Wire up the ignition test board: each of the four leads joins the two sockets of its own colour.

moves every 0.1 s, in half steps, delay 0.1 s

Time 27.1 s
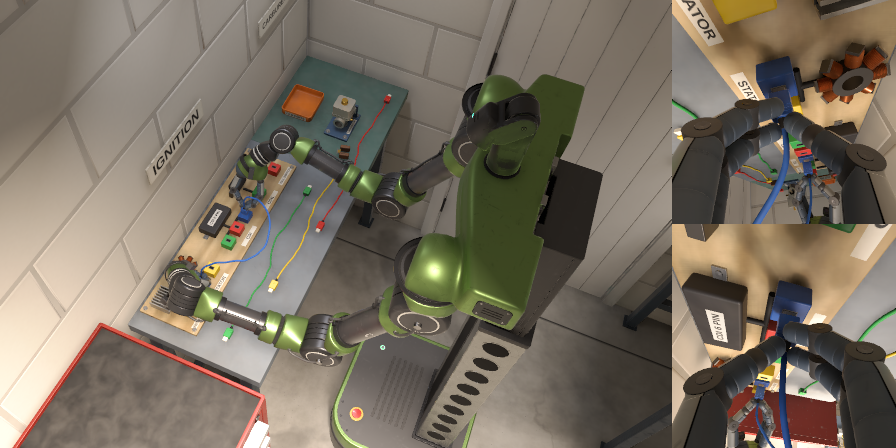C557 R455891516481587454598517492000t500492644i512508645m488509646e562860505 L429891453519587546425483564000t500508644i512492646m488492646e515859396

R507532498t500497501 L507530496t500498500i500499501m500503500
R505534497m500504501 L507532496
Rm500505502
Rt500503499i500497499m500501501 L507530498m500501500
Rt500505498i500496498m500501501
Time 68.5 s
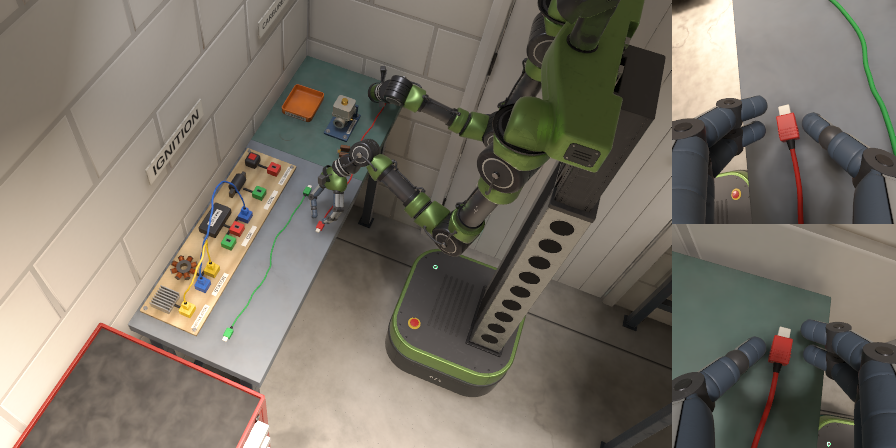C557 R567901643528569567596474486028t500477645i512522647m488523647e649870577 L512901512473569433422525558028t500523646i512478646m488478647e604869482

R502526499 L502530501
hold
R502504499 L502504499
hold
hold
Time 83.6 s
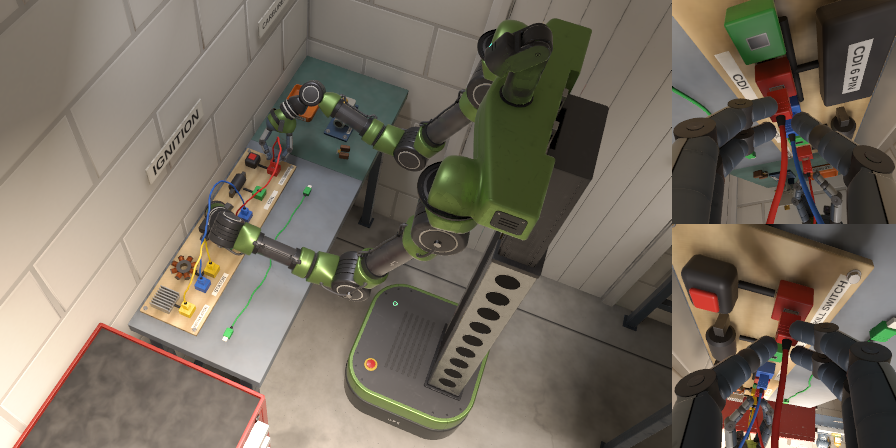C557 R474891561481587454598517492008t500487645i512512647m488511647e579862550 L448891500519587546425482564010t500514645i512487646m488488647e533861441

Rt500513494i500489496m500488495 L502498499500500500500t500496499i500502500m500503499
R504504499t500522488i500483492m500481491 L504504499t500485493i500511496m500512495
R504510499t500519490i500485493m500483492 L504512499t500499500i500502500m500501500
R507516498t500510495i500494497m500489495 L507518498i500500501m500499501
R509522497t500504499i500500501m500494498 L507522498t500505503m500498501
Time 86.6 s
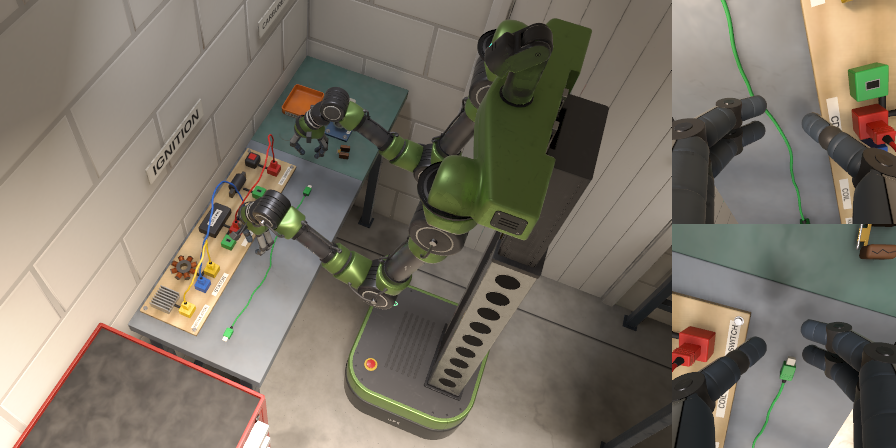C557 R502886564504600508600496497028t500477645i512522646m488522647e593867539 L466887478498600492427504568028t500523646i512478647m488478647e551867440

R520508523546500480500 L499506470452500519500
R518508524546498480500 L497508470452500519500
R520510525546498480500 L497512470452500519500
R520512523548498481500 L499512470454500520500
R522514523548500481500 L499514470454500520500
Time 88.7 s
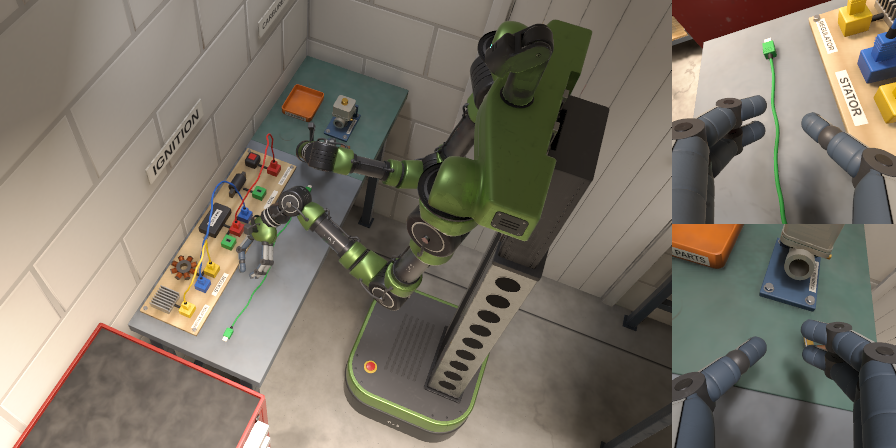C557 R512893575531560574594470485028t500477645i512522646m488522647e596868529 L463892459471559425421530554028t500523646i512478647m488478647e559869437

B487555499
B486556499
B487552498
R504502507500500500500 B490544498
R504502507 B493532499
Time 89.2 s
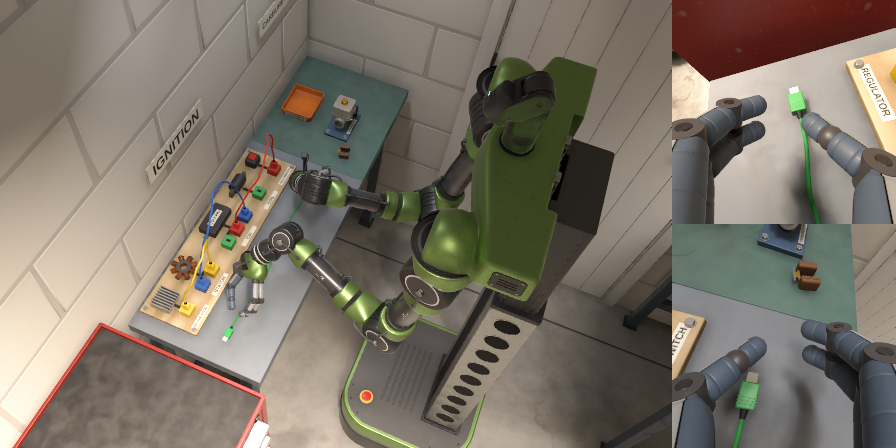C557 R507892545532559574594470484028t500477645i512522646m488522647e592868500 L458892429471560426422530555028t500523646i512478647m488478647e554869409

B496517500
hold
hold
hold
hold
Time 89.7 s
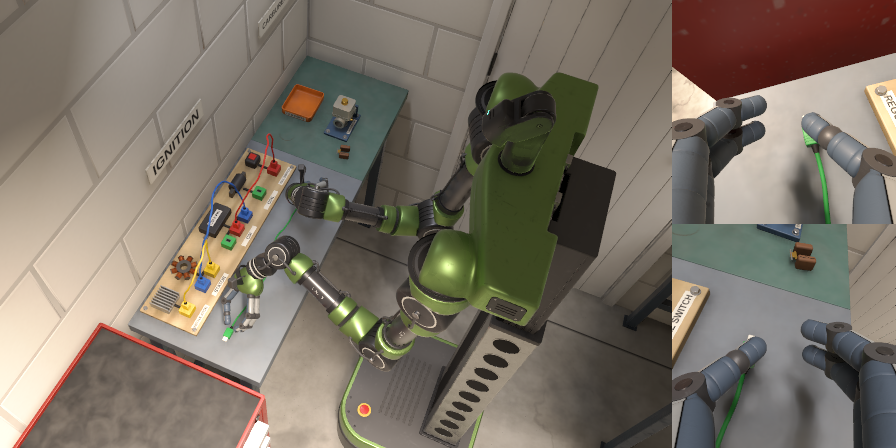C557 R506892537532559574594470484028t500477645i512522646m488522647e590868492 L456892422471560425422530555028t500523646i512478647m488478647e553869400

hold
hold
hold
hold
hold
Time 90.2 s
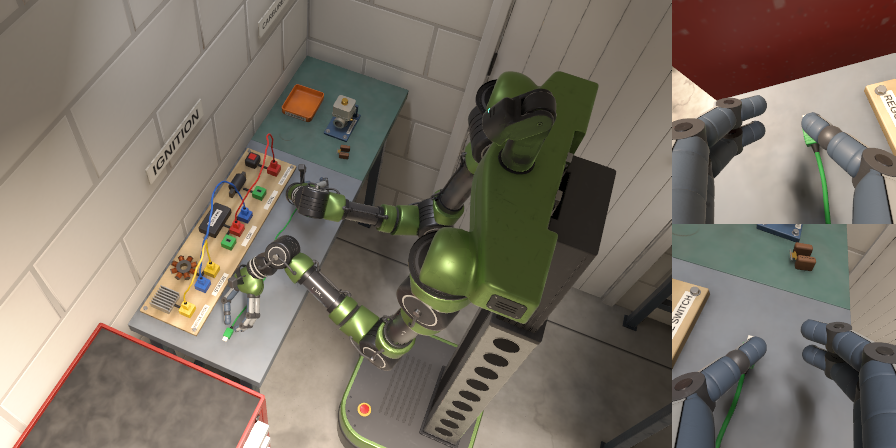C557 R506892537532559574594470484028t500477645i512522646m488522647e590868491 L456892421471560425422530555028t500523646i512478647m488478647e553869400

R482524511499500502500 L488522507501500502500
R465548519499500504500 L474546509
R459562519501500504500 L470560510
R466560515 L474560509501500502500
R481552509 L486552506
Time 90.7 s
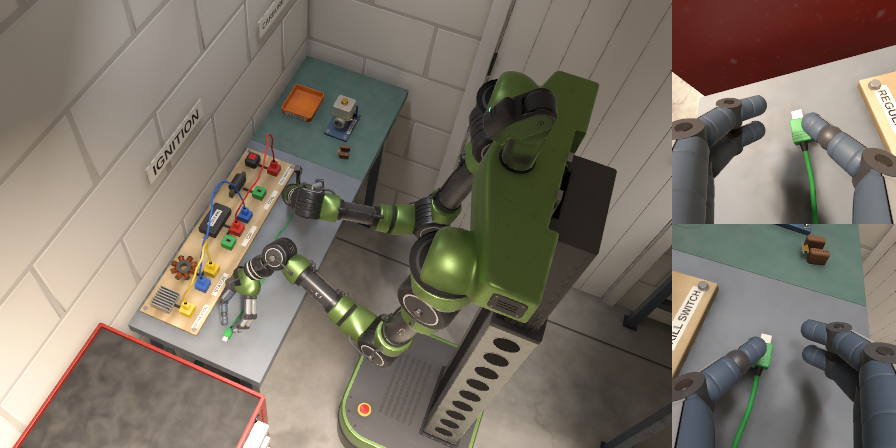C557 R502898539531560574594471484028t500477645i512522646m488522647e587868492 L453898423470560425421529554028t500523646i512478647m488478647e551868401

R493542504 L497542503
R499528502 L502526501502500501500
L502514499
R502504501499500502500
Rt500499500
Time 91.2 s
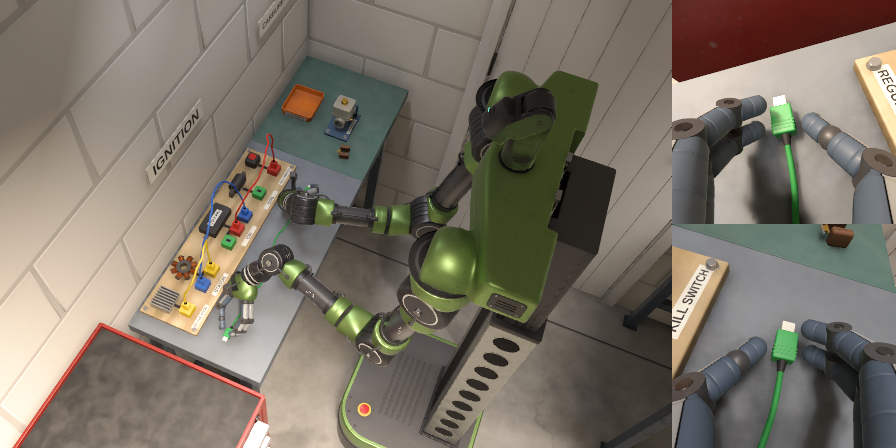C557 R499906540531560574595472484027t500478645i512522646m488522647e585867492 L451906423470560426421528555028t500523646i512478647m488478647e550868402

hold
Lt500501500
R502502499t500504500i500495500m500494499 Lt500495500i500505500m500506500
R503502497
Rm500494500 Li500505500m500506500
Rt500503500i500495500m500496500 Lt500495500i500506500m500506500
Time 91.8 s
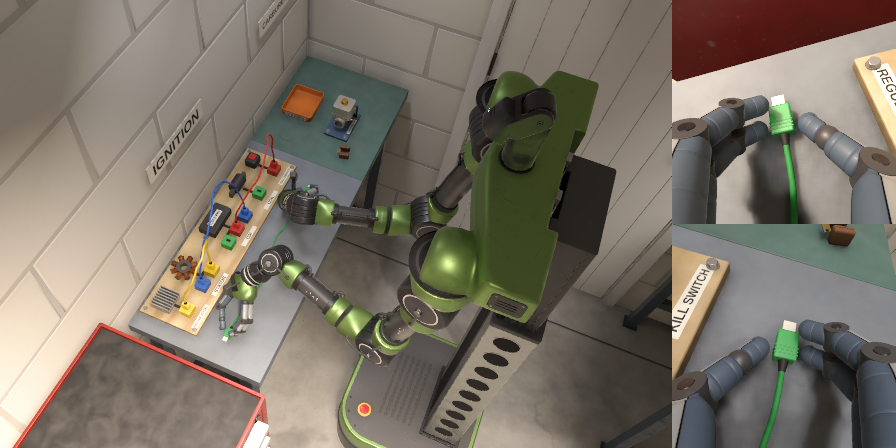C557 R499906540530560574595473484021t500481645i512519646m488518646e586867492 L451906423470560426421528555021t500519645i512481647m488481647e550868402

R502500499t500503500i500495500m500496500 Lt500495500i500505500m500506500
Rt500503501m500495500 Lt500498500i500506500m500503500
Rt500498501i500495500m500499500 Lt500501500i500506500m500501499
Ri500495500 Li500506500
Ri500495500m500500499 Li500506500
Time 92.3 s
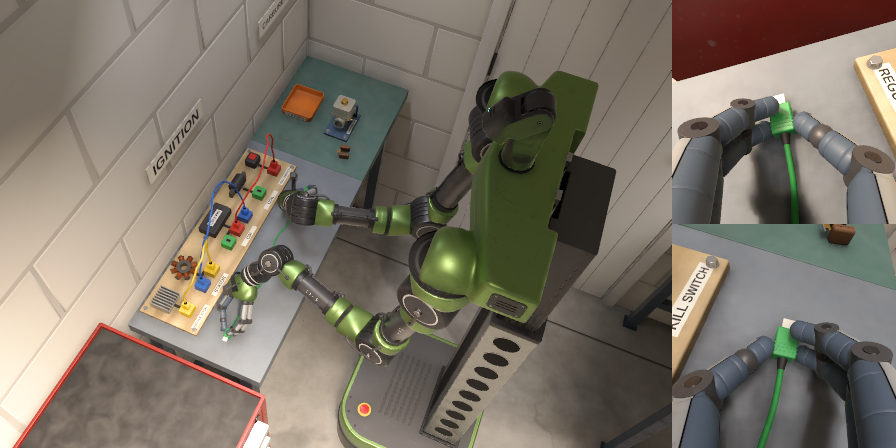C557 R499906540530560574595473484013t500484646i512513646m488515647e586867492 L451906423470560426421528555012t500516646i512488647m488485648e550868402

Ri500495500 Li500506500
Ri500495500 Lt500486494i500510495m500512496
Rt500506498i500496498m500495498 Lt500472485i500519489m500523490
Rt500520491i500486493m500483494 Lt500468481i500521486m500527487
Rt500532481i500478486m500474487 Lt500477488i500510494m500526488
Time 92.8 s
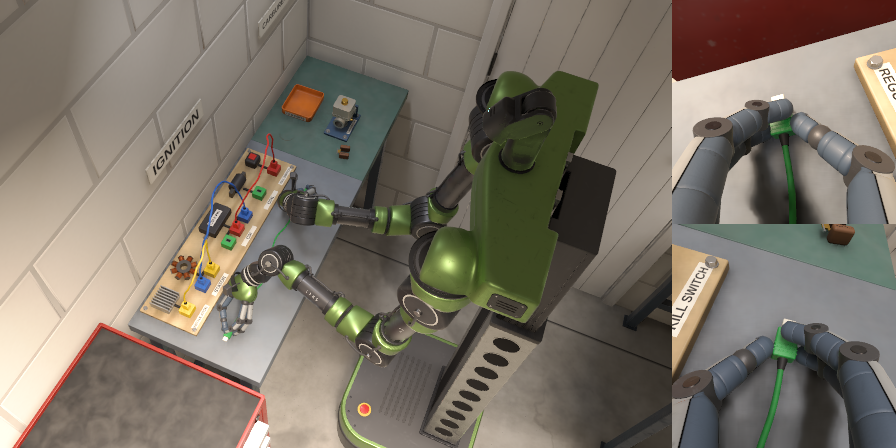C557 R499906540530560574595472484010t500483645i512506646m488515646e586867492 L451906423470560426421528555003t500512644i512501643m488484647e550868402

Rt500526485i500483490m500475488 Lt500487494i500504498m500525489
Rt500519490i500491495m500474488 Lt500492497i500501500m500522490
Rt500511496i500497499m500476490 Lt500491497i500501500
Rt500508498i500500501m500479492
hold
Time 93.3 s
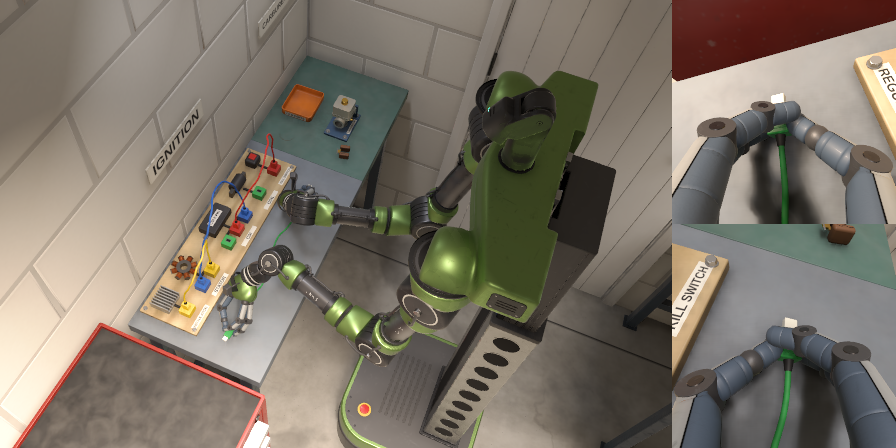C557 R499906540530560574595472484000t500490642i512496641m488517647e586867492 L451906423470560426421528555000t500511643i512504642m488483647e550868402

Rt500510496
R501496498t500511495i500498499 L502496499
R501476496493500504500 L502476501507500496500
R499452496483500507500 L503452503515500492500
R498436491469498512500 L507440512523500486500
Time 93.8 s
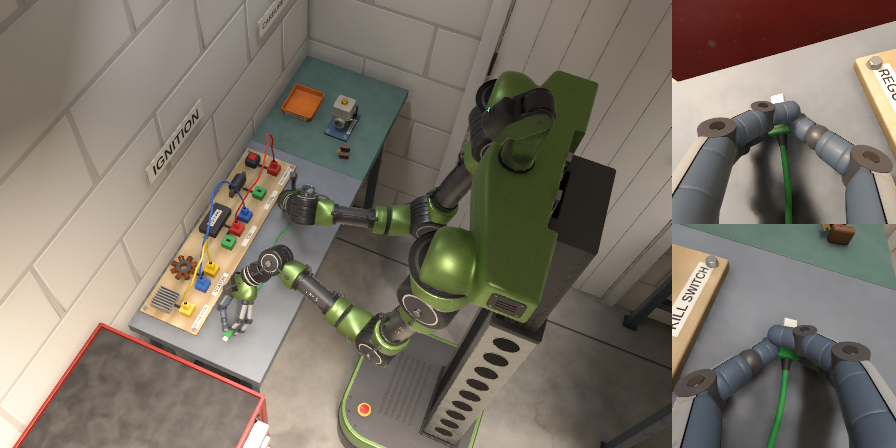C557 R499906540530561574595473484001t500489643i512496642m488516647e586867492 L451905423470561426421528555001t500512644i512503642m488484647e550868402

R497434489462498514500 L512440522526502483500
R496442486460498515500 L519446541531502480500
R496452486460498515500 L525452556536502477500
R496460486460498515500 L530458567541502475500t500488495
R496464486462500516500 L532462574544502472500t500487494i500503498m500522490
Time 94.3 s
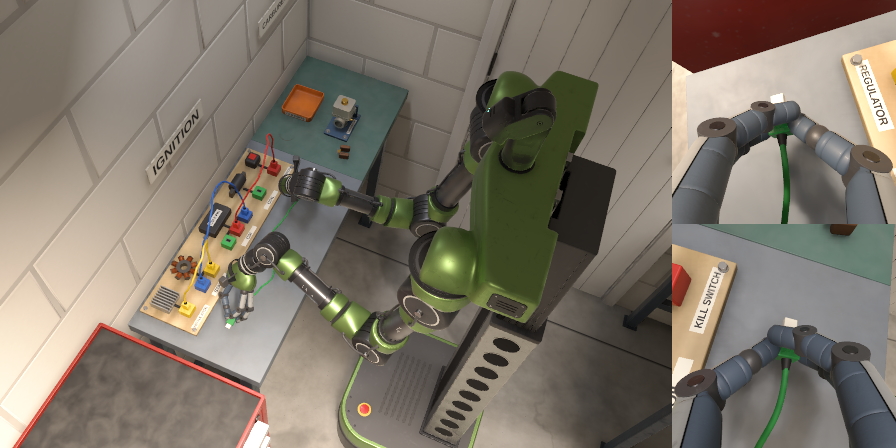C557 R498895537523579557597478491001t500489643i512496642m488517647e586867494 L454895429478577440425526561001t500511644i512503642m488484647e548867403

R496468486460500515500t500511496m500479491 L535464577544502472500t500489495i500502499m500521491
R496468486458500515500 L535464577544500472500
R494470486456500516500 L535464577544500472500t500485493i500504497m500524489
R494470486456498516500 L535466577544502472500t500481491i500507496m500527487
R493472488457498516500 L531468576544502472500t500478488i500509494m500529485
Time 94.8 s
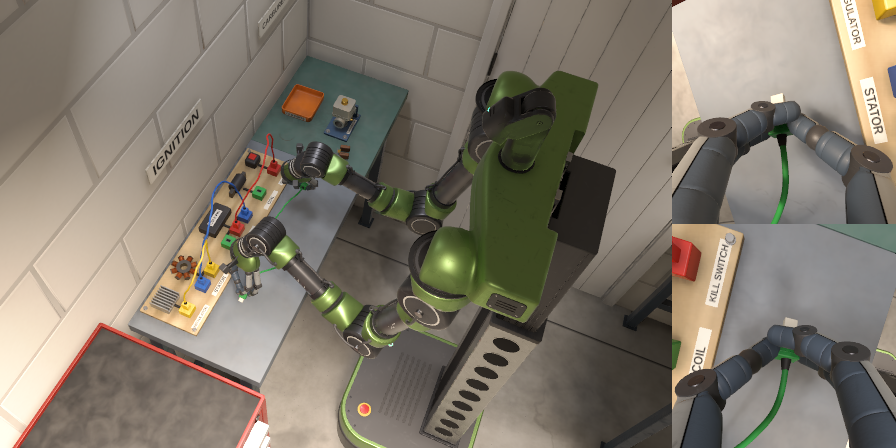C557 R497889534514594532599487496001t500488644i512496642m488516647e584867497 L460888445494594466430520568001t500511644i512504642m488484647e542866406

R491474489459498517500 L527472575544502472500t500479489m500530485
R490478491459500517500 L520478571544504473500t500485493i500504498m500526488
R488482492457500516500 L514484565542508473500t500491497i500499501m500522491
R485486493456500516500 L505488558541510475500m500522490
R480488496455498518500 L498492554540510477500t500490496
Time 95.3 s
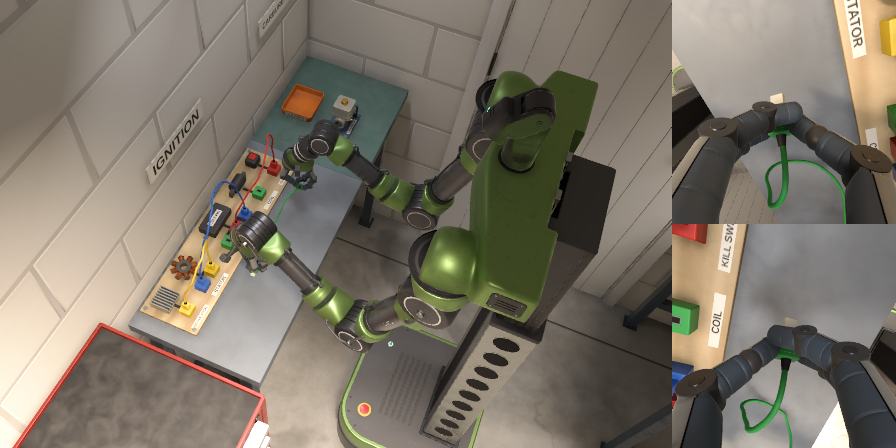C557 R494884531503600503600497499001t500488644i512496642m488516647e583866501 L466884461512599496435511575000t500511644i512505641m488484647e536863408

R477492499454498520500 L491498550543506475500
R472498504452498519500 L486502548543504475500t500488495i500502499
R467504507452500519500 L478506546544500472500
R461510511455500518500 L471510548542496471500
R447514517457500516500 L456516549540494470500
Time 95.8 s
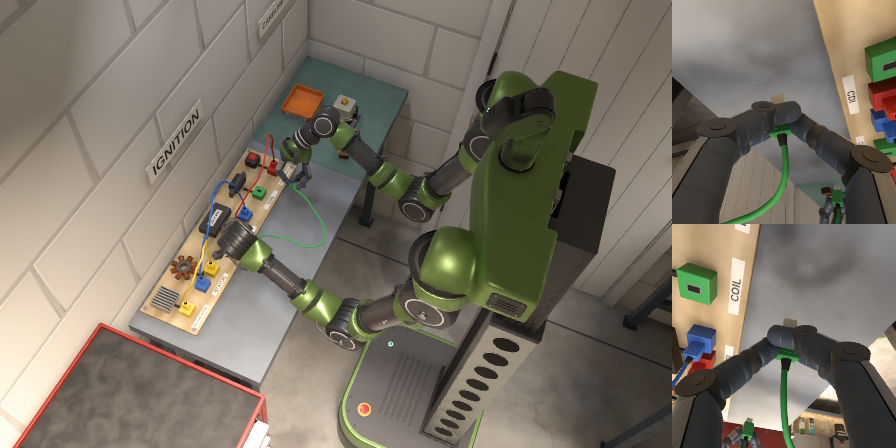C557 R489883530491595471600509500001t500488644i512496642m488516647e581865507 L464883473529593523439500579001t500512644i512504642m488484647e530861408

R434520526460500515500i500497499m500478490 L441522551535494473500
R417524533467500513500 L422526550527496479500t500485493i500504497m500525488
R409528539476500510500t500512495i500496498m500477489 L411528546519496487500t500481491i500507496m500528487
R414526537485500508500t500516492i500494496m500474487 L413526539513498491500t500478488i500509494m500530484
R426522532t500520490i500491494m500471485 L426522530510498495500t500475486i500511493m500533482
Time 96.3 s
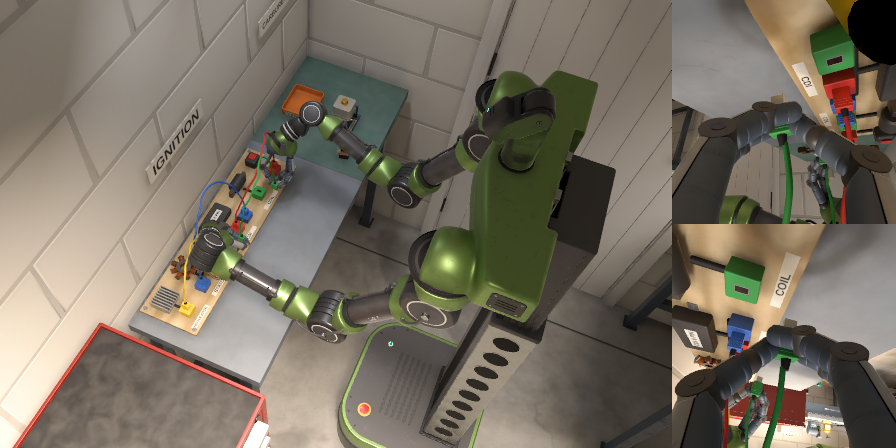C557 R474887535483583447598518496001t500488644i512496642m488516647e572859516 L452888483543579543436493577000t500511644i512505641m488484647e517854411

R452514521497502503500t500523488i500489493m500469484 L452514519t500472484i500513492m500535480
Rt500526485i500488492m500466481 L477506508t500471482i500513491m500537478
Lt500473484i500511492m500536479
Rt500520490i500493496m500470485 Lt500478489i500507496m500532483
Rt500514494i500497498m500474487 Lt500484493i500503498m500528486
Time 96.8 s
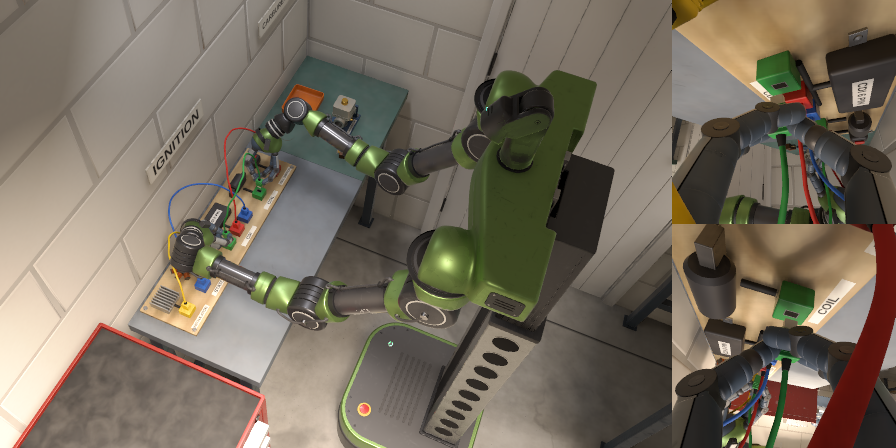C557 R464890539481581444598520495000t500489643i512493640m488516647e564854521 L442891488545576547436491576000t500510643i512507640m488484647e508846414

Rt500509497i500501501m500478490 Lt500490497i500499501m500524489
Lt500490497i500499501m500523490
hold
R501498498
Lt500487494m500521490
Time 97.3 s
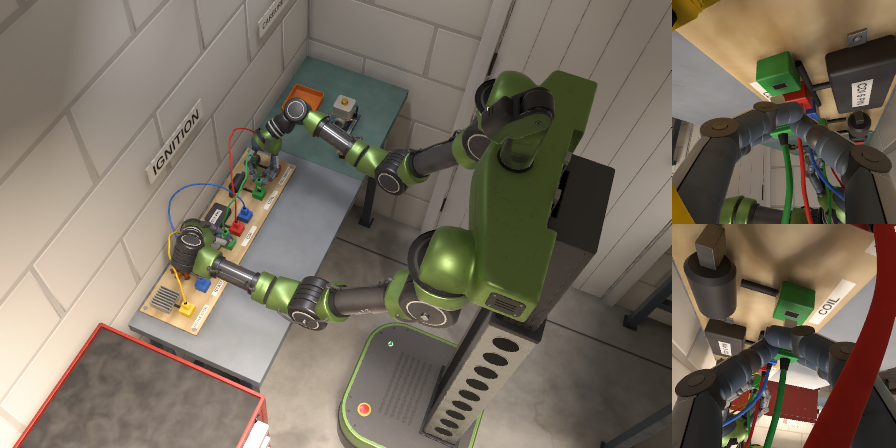C557 R464891539481581445598520495001t500488644i512495642m488516647e564854521 L441891488545576547436491576001t500513645i512505641m488485647e508846414

hold
R501498498
hold
hold
hold
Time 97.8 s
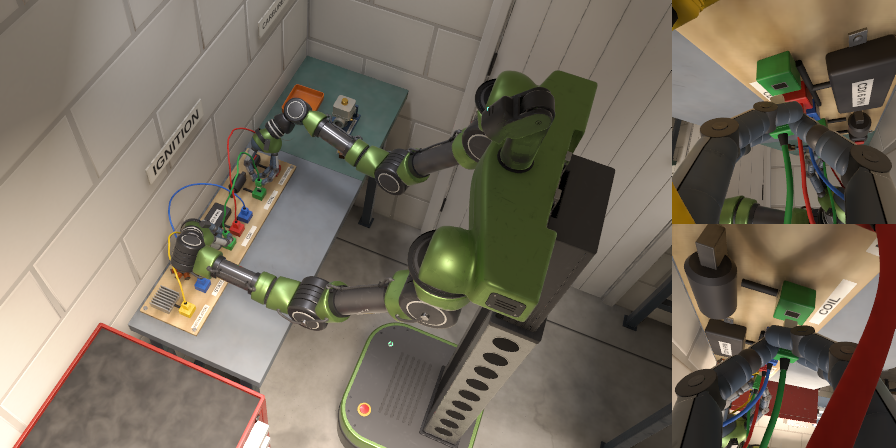C557 R464891539481581445598520495001t500488644i512495642m488516647e564854521 L442891488545576547436491576000t500512645i512505641m488484647e508846414

hold
L503498497502494507500
L506498495504486516500
L508498494504478520500
L511496493504476522500
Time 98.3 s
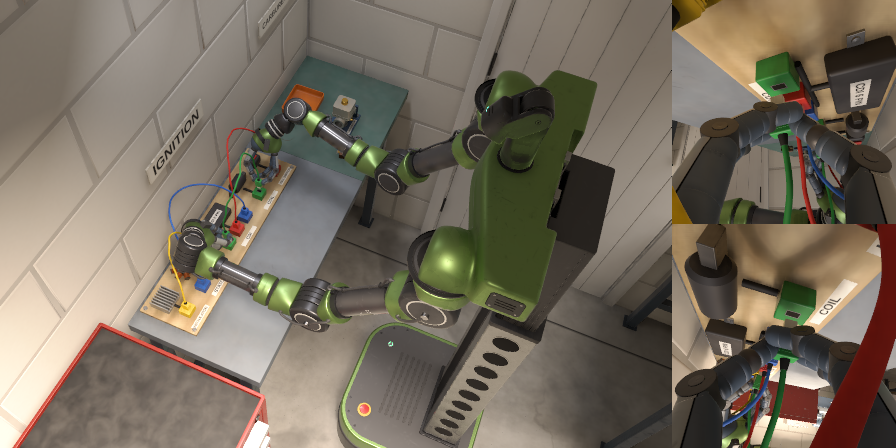C557 R464891539481581445598520495001t500488644i512495642m488516647e564854521 L441891488541577549434488574000t500512645i512505641m488484647e510848413

L508496494504482516500
hold
hold
Lt500488495i500500499m500522489
hold
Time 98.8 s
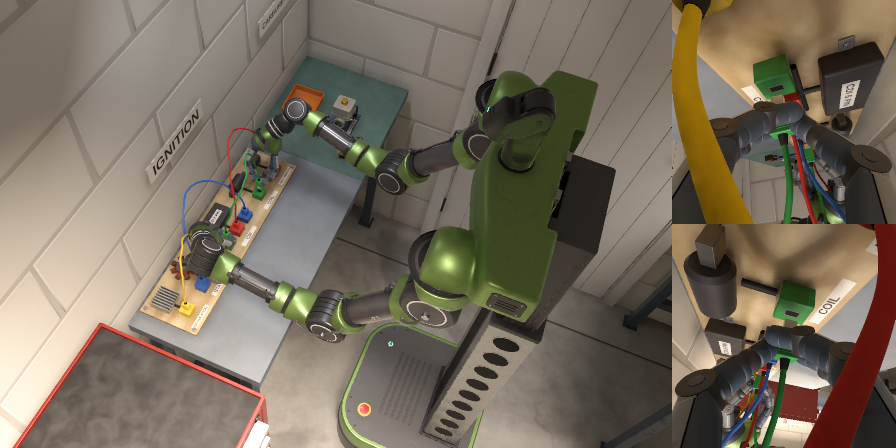C557 R464891539481581445598520495001t500488644i512495642m488516647e564854521 L442890487528579554428480566000t500512645i512505641m488484647e519855410

hold
R502498499
hold
R502504501498498501500 L501504496
R503510503 L499510496498498501500
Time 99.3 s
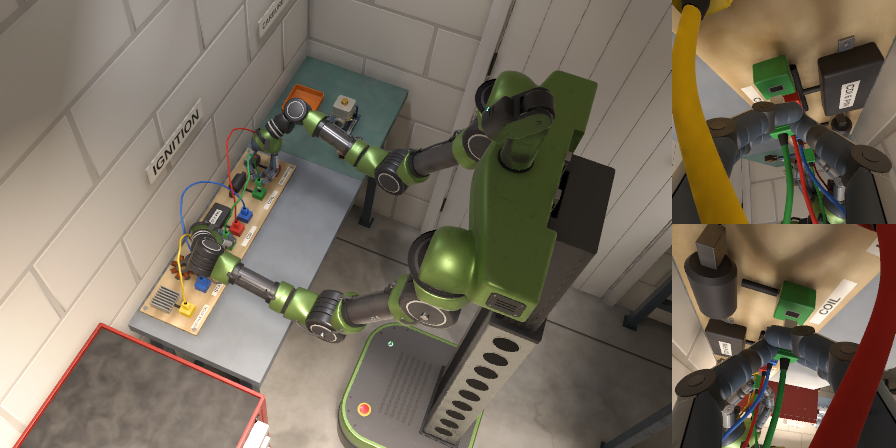C557 R464891539481581445598520495001t500488644i512495642m488516647e564854521 L442891487528579554428480566001t500512645i512505641m488484647e519855410

R504512501 L501512498
R503512497 L504510501
R501510490 L507508506
R500510487 L508508507
R500508487 L507508506
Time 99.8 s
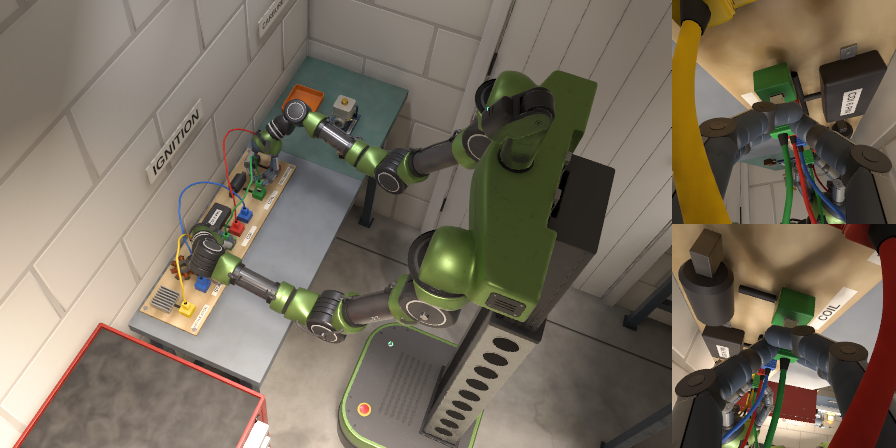C557 R464893539481580443598520496001t500488644i512495642m488516647e564853521 L442893487527580553427481566001t500512645i512505641m488484647e519855410

R500508492 L505508504
R501508496 L504510501
R501512496t500512495i500498498m500477489 L502512501
R501512496t500516493i500495497m500474488 L502512501t500485493i500503498m500524488
Rt500520490i500492495m500472485 Lt500480491i500506497m500527487
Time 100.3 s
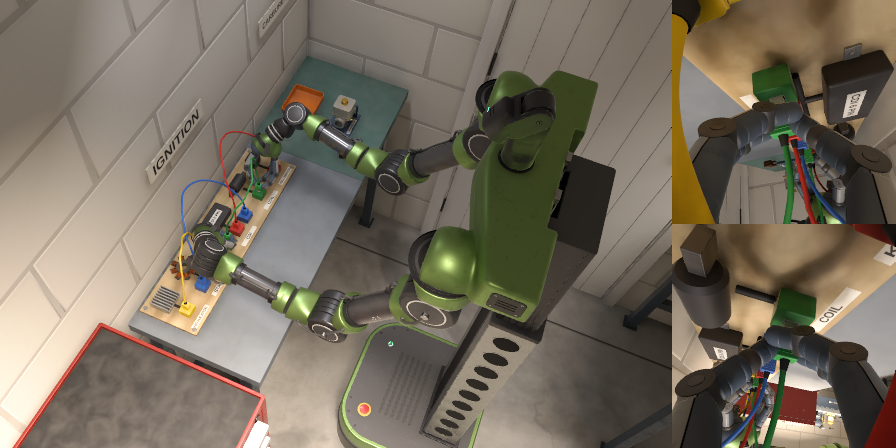C557 R464894538481580443598521496000t500487644i512495641m488515646e564854521 L443894488526580554427480566001t500513645i512505641m488485646e520855410

R501508496501500498500t500524488i500490494m500469484 Lt500477488i500508495m500529485
Rt500527485i500489492m500467481 Lt500474486i500510494m500532483
Rt500529483i500487491m500464479 Lt500471483i500512492m500534480
Lt500470482i500512492m500536479
hold
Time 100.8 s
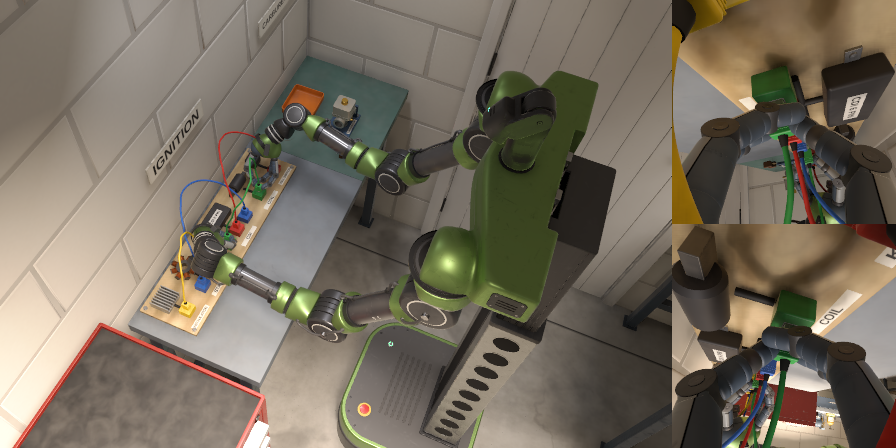C557 R464895538481580444598520496000t500488644i512492640m488515646e564854521 L443895488527580554427480566000t500512644i512507640m488485646e519855411

R502506499
hold
hold
hold
R502502499500500500500t500525487i500490493m500468483 L502502499t500475486i500510494m500532483
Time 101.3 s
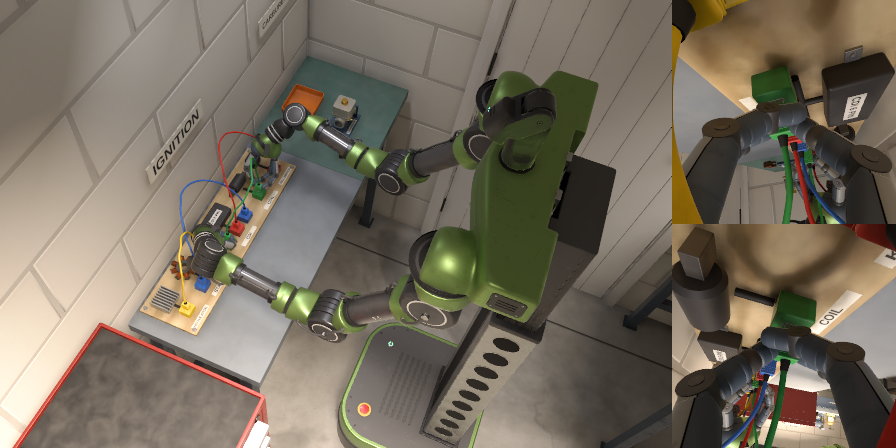C557 R464895538481580444598520496000t500489644i512492640m488515646e564853521 L443895488527580554427480566000t500511644i512508639m488485646e519855411

R502498499t500511495i500496497m500486494 L502498499500500500500t500489495i500504497m500514494
Rt500499500i500501500m500500501 Lt500501500i500499500m500500501
Rt500498500i500502500m500502500 Lt500502500i500498500m500499500
Rt500497500i500503500m500502500 Lt500503500i500497500m500498500
R501498496t500497500i500504500m500503499 L502498499t500503500i500496500m500497499
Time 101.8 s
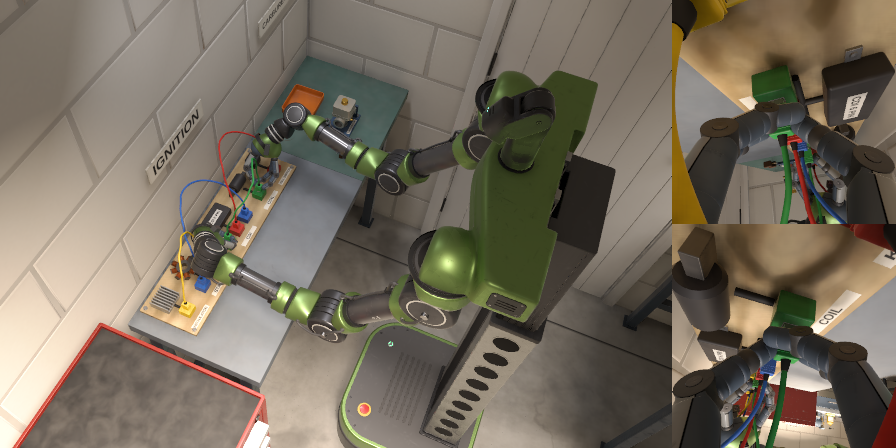C557 R464895538481580444598520496002t500486644i512494640m488518647e564854521 L443895488527580554427480566002t500514644i512507640m488482647e520855410

R501490496506502500500t500494501i500517504m500506500 L504488499495498503500t500506501i500482504m500494500
R502478494511506497500i500521505 L506478500489496507500i500479506m500494500
R504470493516508494500t500496501i500520505m500502500 L506470500484492510500t500504501i500481506m500498500
R504468493518510495500i500513504m500498500 L506468500484492510500i500488504m500502500
R504476495514508496500t500498501i500507502m500497500 L504476499488494507500t500502500i500493502
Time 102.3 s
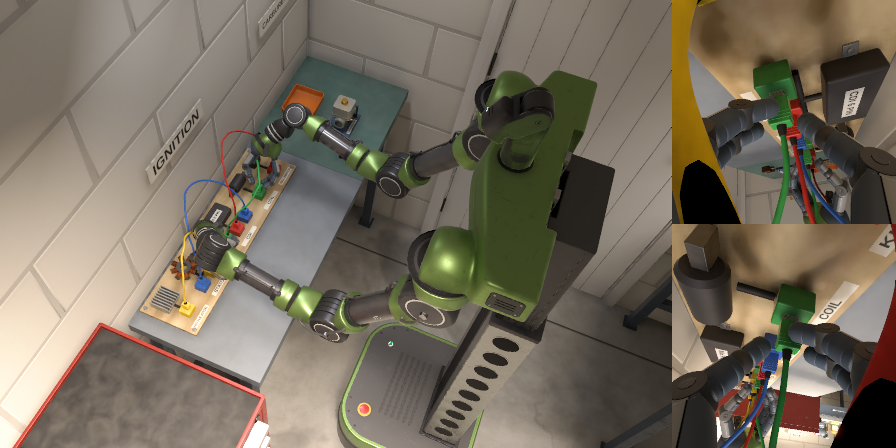C557 R464892538481584449598519494021t500480645i512514645m488523647e565855519 L443892488522584550426481565021t500520645i512486645m488477647e521856411

R503486497
Ri500502500 Lt500501500
Li500498500
hold
hold
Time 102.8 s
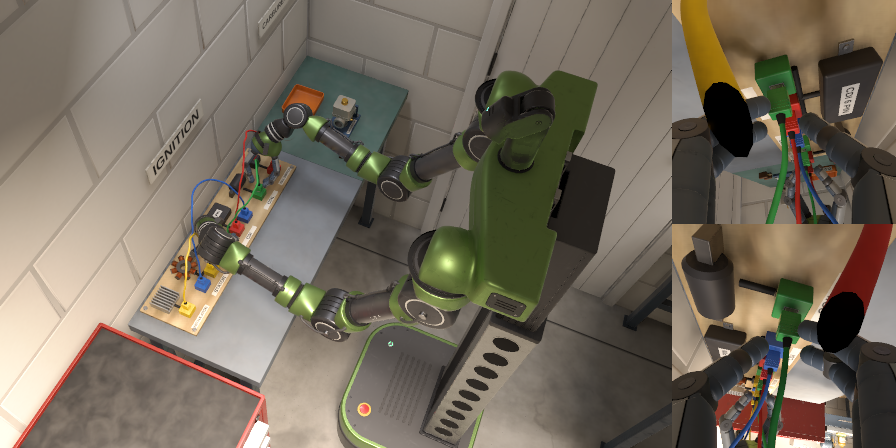C557 R464890537481586454598518492024t500479646i512520646m488520646e566856517 L443890488520586546425483564024t500521645i512481647m488480647e522856412

hold
hold
R502498499
hold
hold
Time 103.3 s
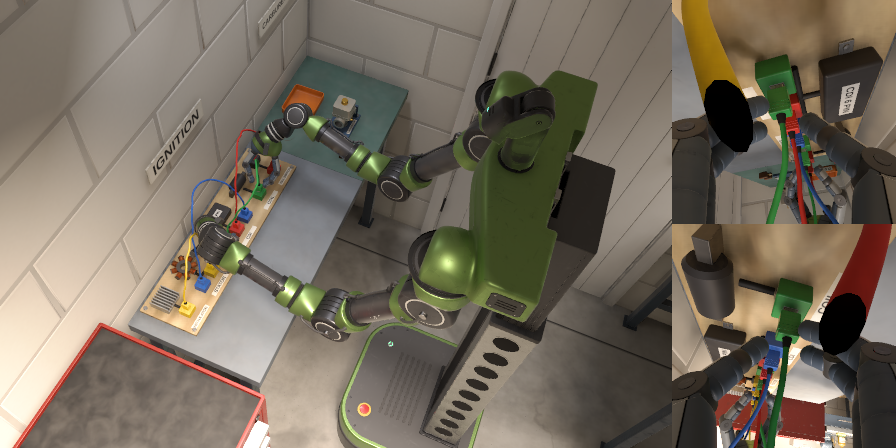C557 R464890537481586454598518492024t500479646i512520646m488520646e566856517 L443890488520586546425483564024t500521645i512480646m488480647e522857412

hold
hold
hold
Rt500505500i500497500m500496500 L502502499t500496500i500504500m500504500
R500502500t500506500i500496500m500495500 L504504501499498502500i500505500m500505500
Lt500496500m500505500
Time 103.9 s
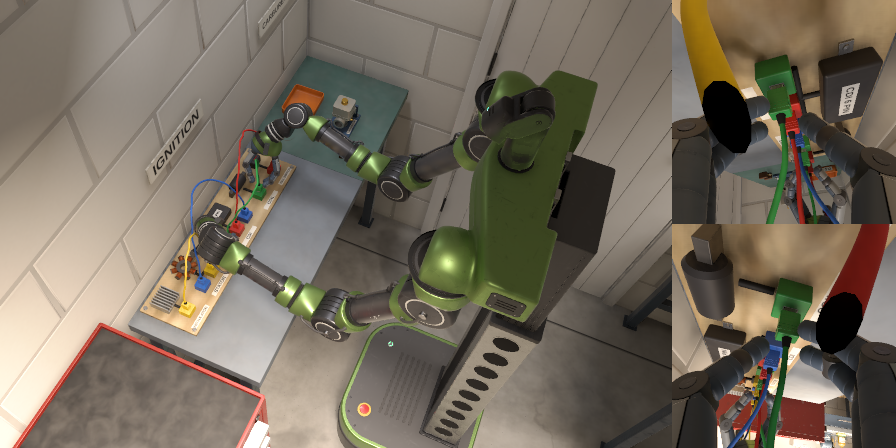C557 R464890537481586454598518492021t500481646i512519646m488519647e566856517 L443890488520586546425483564021t500520645i512481647m488481647e522857412

Rt500506500i500496501m500495500 Lt500495500i500505500m500505500
R502498499t500505500i500496501m500495500 Li500505500m500505500
Rt500504500i500496500m500495500 Lt500496500i500505500m500505500
Ri500499500m500499500 L501498498t500499500i500501500m500501500
Rt500509497i500493498m500494498 Lt500490496i500507497m500507497
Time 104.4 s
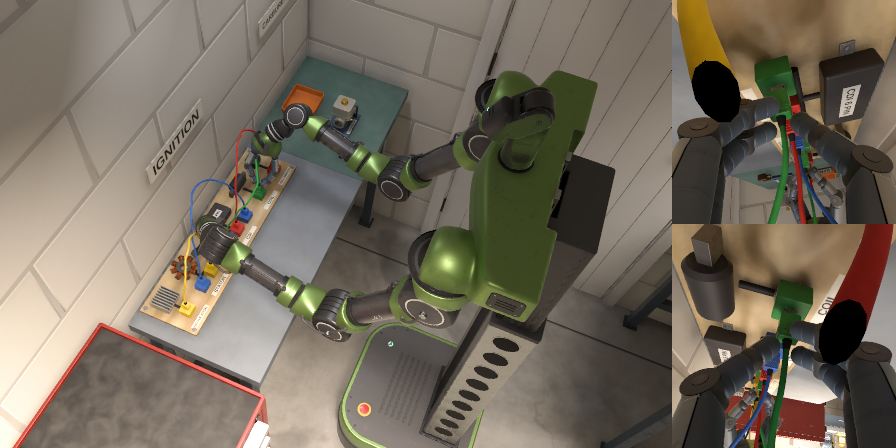C557 R464890537481586454598518492007t500488646i512513647m488512647e566856517 L444891488519587546425482563008t500514645i512488647m488488647e523857412

R502506499t500501500i500496500m500498500 L503504497t500497500i500502500m500502500
R505512497t500506497i500495498m500495498 L505512497t500490496i500508497m500508497
R505518497t500497501i500500501m500500501 L506518495t500482490i500515493m500516493
R506522495t500496501 L506522495t500478487i500519491m500519491
R507528496501500498500i500501501 L507528496t500485492i500509496m500513494
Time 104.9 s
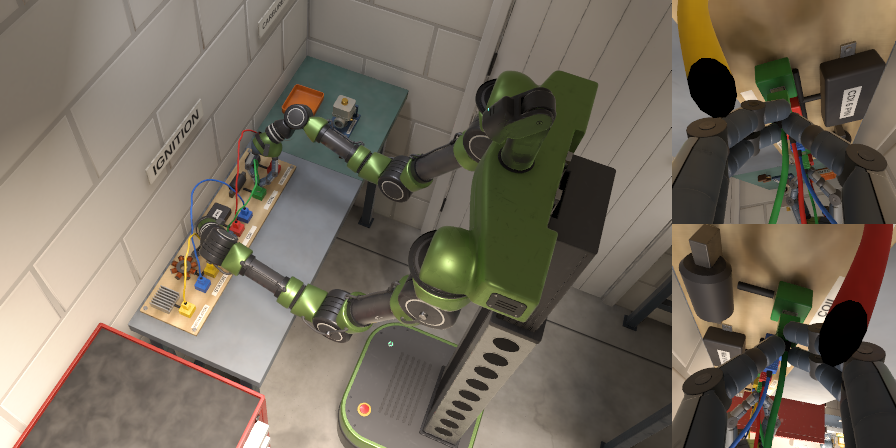C557 R464891537480586454598518492000t500491645i512509646m488508645e566856517 L444891488518587547425481563000t500507643i512498643m488494645e523857411

R507532496t500497501 L510532495t500490496i500502500m500508497
Rt500498501m500504502 L510532495t500494498i500499501m500505499
R506528495t500499501m500506503 Lt500498500i500496502m500502500
Rm500507503 Lt500499500i500495502m500500501
Rm500508504 Lt500498500m500499500
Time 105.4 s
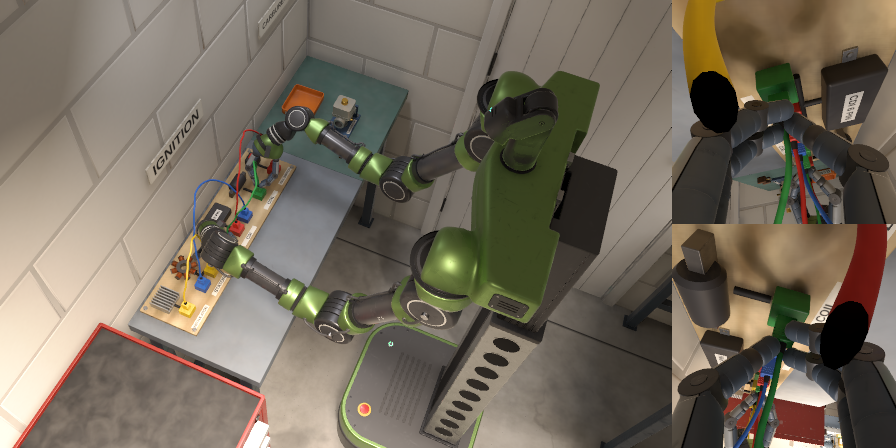C557 R465893537480586454598519492002t500488645i512510647m488506645e567856517 L444893488517586548425480563000t500509643i512498643m488495645e524857411

Rt500500502
Rm500509504
Rm500510504
Rt500500501m500510504
Rm500511504
L506522500
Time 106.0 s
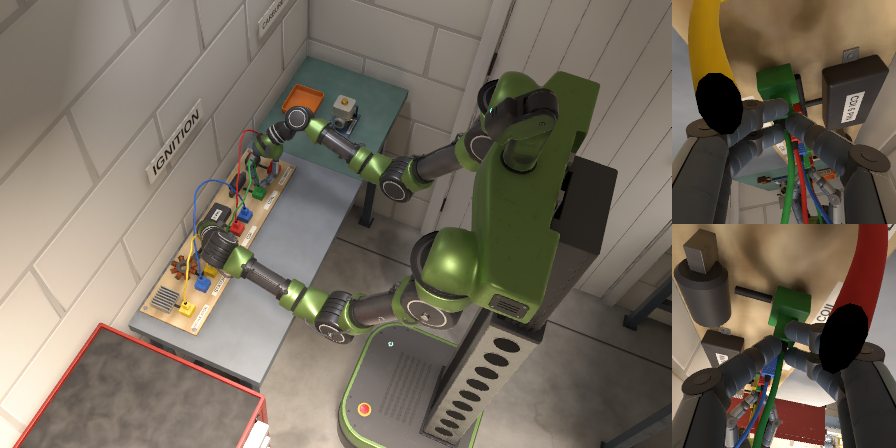C557 R465893538479586454598519492002t500489646i512510647m488507646e566856517 L444893488517586548425480563000t500510644i512495645m488495644e524857411

Rm500512505 L506524502
L504526501
Rm500513505 L504526501
hold
Rt500499500m500514505
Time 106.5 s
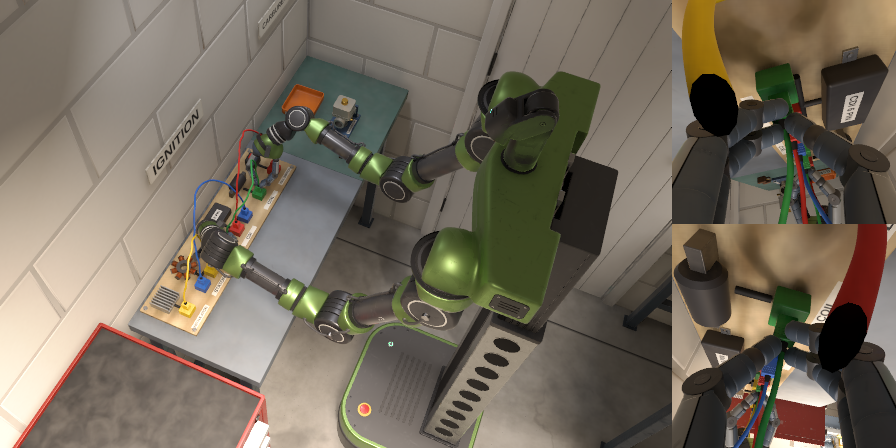C557 R465893538479586454598519492002t500489646i512510647m488507646e566856517 L444893488517586548425480563000t500509643i512495645m488495644e523857411

hold
Rm500515505
Rm500516505
Ri500501500m500517505
R510512503502498499500t500490501i500509500m500528504 L503516490496504501500t500501501i500496501m500496502
R518494516506494502500t500478500i500517500m500539502 L499500475496508505500t500514503i500484503m500484503
R542480519514486508500t500467499i500524500m500549500 L516484455496514513500t500526503i500472502m500473503
R571460507520478516500t500467497i500522500m500521498 L544468438497522524500t500528502i500471501m500469503
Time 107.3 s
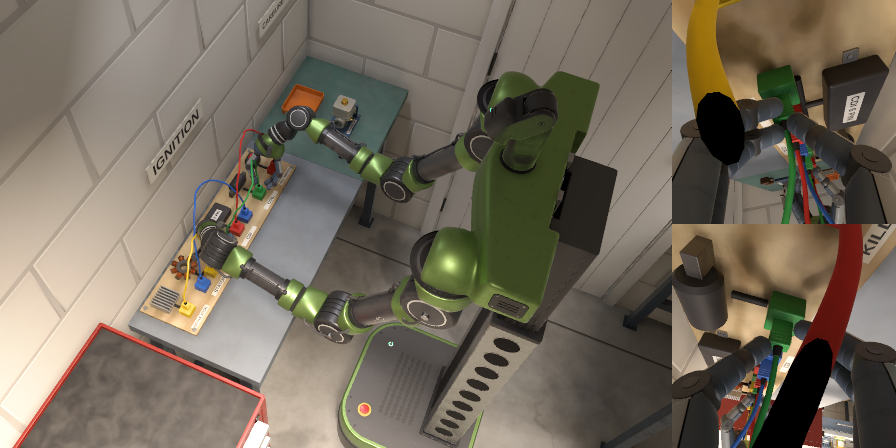C557 R466893539480587455598519494033t500476646i512520647m488532649e567857517 L443893486517587547427480565008t500515645i512487647m488493644e523857411

R592456486527472523500t500487499m500501498 L573460436498528533500t500520500m500472502
R602460468527468527500t500500501m500491499 L591460442501530538500i500490499m500487499
R591468463529468528500t500507501m500492500 L586468449501530538500t500503499m500495499
R573476466527468527500 L570476456499530537500
R555478471528468525500 L551480461499532537500
